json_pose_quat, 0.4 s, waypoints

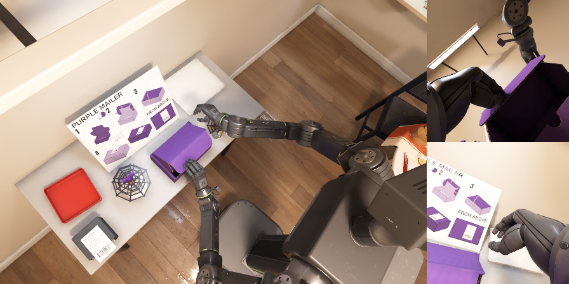R 634 -137 179, 46 23 -85, 87 -30 39, 16, tips 13 25 105, 18 53 105, 3 54 105, -11 54 102, -23 56 92. L 520 31 161, 95 -22 -24, -18 29 -94, 0, tips 11 -39 102, 19 -43 106, 3 -44 105, -10 -42 102, -23 -44 92. Base. Camera 383 293 1194, 11 -35 -93, -76 -64 15
{"right": {"position": [0.634, -0.137, 0.179], "rotation": [0.051, 0.761, 0.590, 0.265], "gripper": 0.016, "thumb": [0.013, 0.025, 0.105], "index": [0.018, 0.053, 0.105], "middle": [0.003, 0.054, 0.105], "ring": [-0.011, 0.054, 0.102], "little": [-0.023, 0.056, 0.092]}, "left": {"position": [0.520, 0.031, 0.161], "rotation": [0.439, -0.413, 0.671, -0.432], "gripper": 0.000, "thumb": [0.011, -0.039, 0.102], "index": [0.019, -0.043, 0.106], "middle": [0.003, -0.044, 0.105], "ring": [-0.010, -0.042, 0.102], "little": [-0.023, -0.044, 0.092]}, "base": [0.000, 0.000, 0.000]}

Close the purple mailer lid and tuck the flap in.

{"right": {"position": [0.665, -0.060, 0.167], "rotation": [0.053, 0.708, 0.692, 0.132]}, "left": {"position": [0.521, 0.032, 0.160], "thumb": [0.013, -0.043, 0.102], "index": [0.017, -0.038, 0.104], "middle": [0.003, -0.042, 0.105]}}
